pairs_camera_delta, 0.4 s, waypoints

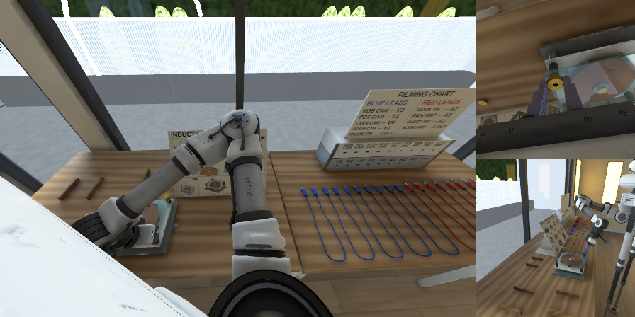R -279 249 506, -1 46 89, -100 3 -3, 25. Base. Camera 631, 0 -73 -68

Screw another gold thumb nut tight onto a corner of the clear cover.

position x=+1 y=+0 z=+0 grip=+12
